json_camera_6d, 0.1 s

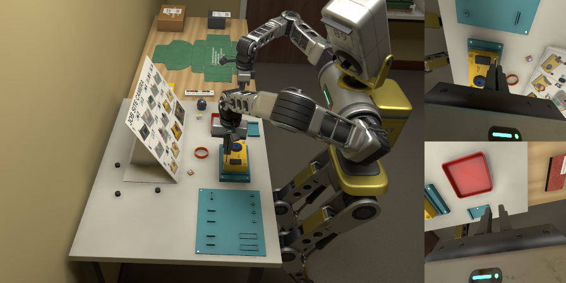R 118 -196 1454, -4 75 66, 2 -66 75, 16. L 51 30 1203, -4 74 67, -99 -9 4, 2. Base. Camera 942, 4 -74 -67
{"right": {"position": [0.118, -0.196, 1.454], "rotation": [-0.999, -0.045, -0.009, 0.024, -0.664, 0.748], "gripper": 0.016}, "left": {"position": [0.051, 0.030, 1.203], "rotation": [-0.092, 0.666, -0.740, -0.995, -0.093, 0.041], "gripper": 0.002}, "base": [0.000, 0.000, 0.000]}

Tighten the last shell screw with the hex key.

{"right": {"position": [0.118, -0.196, 1.454], "rotation": [-0.999, -0.045, -0.009, 0.024, -0.664, 0.748], "gripper": 0.016}, "left": {"position": [0.051, 0.035, 1.208], "rotation": [-0.101, 0.665, -0.740, -0.994, -0.099, 0.047], "gripper": 0.000}, "base": [0.000, 0.000, 0.000]}
